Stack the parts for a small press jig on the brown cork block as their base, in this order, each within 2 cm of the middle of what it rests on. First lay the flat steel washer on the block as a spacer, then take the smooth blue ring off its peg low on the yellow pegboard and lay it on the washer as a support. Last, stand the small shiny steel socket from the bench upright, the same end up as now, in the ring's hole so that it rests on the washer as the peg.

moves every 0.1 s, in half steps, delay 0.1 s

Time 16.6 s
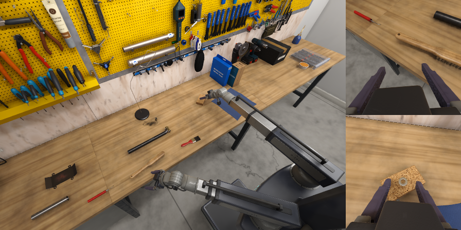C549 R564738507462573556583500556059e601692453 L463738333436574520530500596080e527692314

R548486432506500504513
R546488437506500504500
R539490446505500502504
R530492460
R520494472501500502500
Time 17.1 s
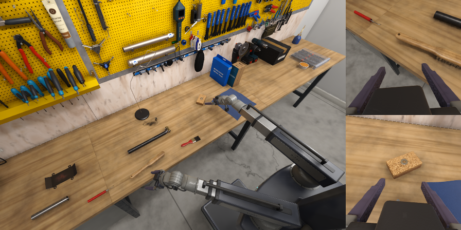C549 R575735490459569560583500556080e615692432 L463738333436574520530500596080e527692314

R512496485501500502500
hold
hold
hold
hold
R523502505497504499500 L482498498500496500500
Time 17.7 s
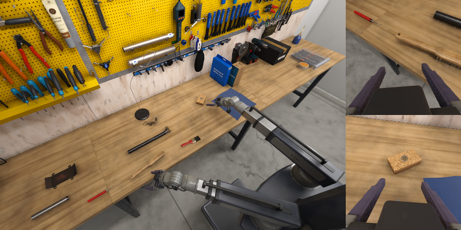C549 R577734489459568560583500556080e617692430 L463738333436574520530500596080e527692314

R548504511497508497500 L461496497502490499493
R581508519495512498500 L433496496503486501500
R602510520495514498500 L418496495504482501489
R615512519494516496500 L408494492505480502500
R615510515494518496500 L406492490505478502485
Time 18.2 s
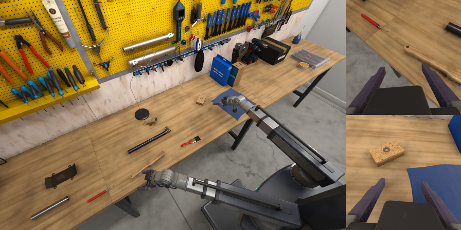C549 R597737492467572561588500548080e630692431 L446738332433573514517497598072e512692317

R616510511492518496500 L406492490505478502500
R618512505492520496500 L406492490505480502495
R617512502492520496500 L408492490505480502500
R618510499492518496500 L409492489505480502496
R616510493492518496500 L417496487504478501500
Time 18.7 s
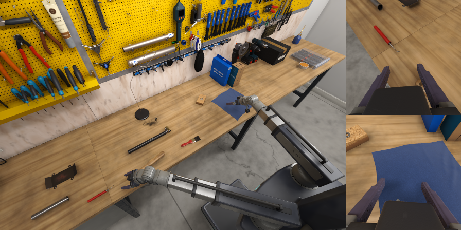C549 R627740493478577561594501533080e648692431 L422737330430572504499493600056e490692321

R617510489492520496500 L424502482503478497496
R617512483490520497500 L433508477502476493500
R614512480490520497500 L440514474499476490496
R614510475490520497500 L446514472498476488500
R612510469490520497500 L448514472498476488496
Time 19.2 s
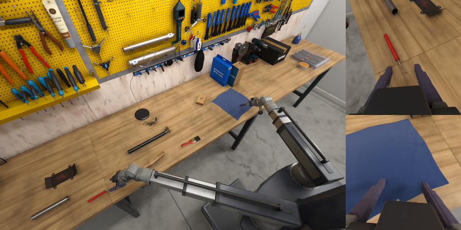C549 R656743488490581557599501516080e666692427 L405739325436576491478493597048e469692324

R612510463490520497500 L450512471499474490500
R611510459490520497500 L449510469499474490496
R608510456491522499500 L452508470499474492500
R604510451491522499500 L453506470497474492497
R595508450491520499500 L459504472497476492500
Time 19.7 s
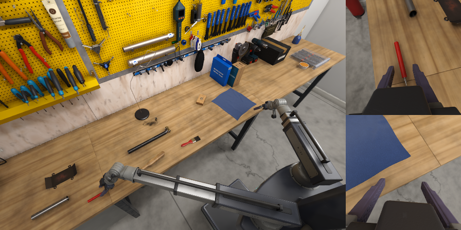C549 R684745477501586551600500498080e683692419 L392742317446581476456497590037e450692326

R580508455491516499500 L464502476498478494500
R562506464494514500500 L473500482497484497500
R542504475496510499500 L483498487497488499500
R521502486 L494498494
R507500495 L497498499500498500500
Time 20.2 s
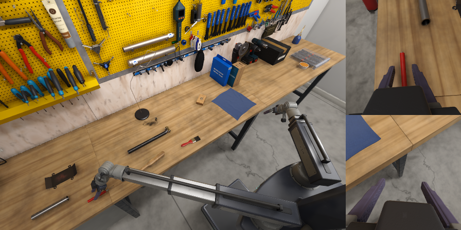C549 R697747468506588547599500488080e691692414 L385743313452582468444500583037e440692327

hold
hold
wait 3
R503510501e501510502 L502508499e500510500
R503526501e501526502 L502524499e500526500
R500538500e500538500 L500538500e498538501
